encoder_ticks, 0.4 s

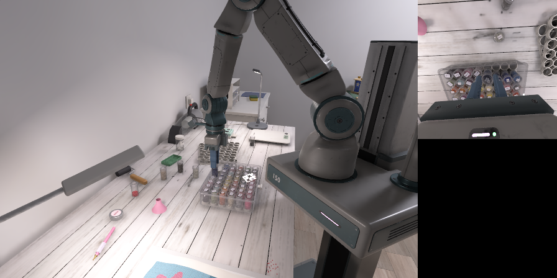R joints 39 33 -18 132 31 20 -45, 272 -296 849, 0 2 -100, -62 -78 -1, 26. Torso joints 541. Base. Camera 612 454 1276, -36 -85 -37, -92 39 0
2486,2419,1838,3549,2402,2278,1533,26,541,0,0,2048

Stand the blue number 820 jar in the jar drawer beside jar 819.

2541,2465,1901,3548,2438,2219,1496,22,541,0,0,2048
